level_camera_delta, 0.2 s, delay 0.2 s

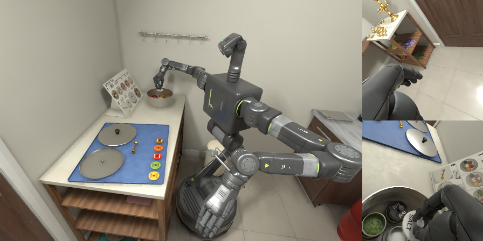R -163 594 1421, -1 100 -1, -58 -1 -81, 3, tips 15 32 124, 24 50 125, 6 50 124, -10 43 56, -22 42 51. L 127 579 310, 0 100 0, 72 0 70, 96, tips 15 12 123, 21 -106 124, 4 -106 125, -13 -107 122, -28 -104 102. Base. Camera 747, 3 55 84, 100 -5 0

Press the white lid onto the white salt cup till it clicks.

R497516514501502500497t502515496i497491496m500495497r500499500l500500500 L500500500500500500500 B500500500
